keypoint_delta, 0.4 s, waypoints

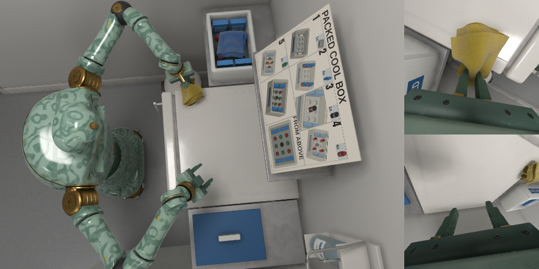R 7 1101 77, 48 73 49, -60 -14 79, 60. L -69 1213 503, 27 96 0, -93 26 -28, 15. Base. Camera 1277, 0 98 21, 100 0 0

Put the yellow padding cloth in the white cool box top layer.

R500501501499499500499499500 L523508500510498506494502502 B500500500
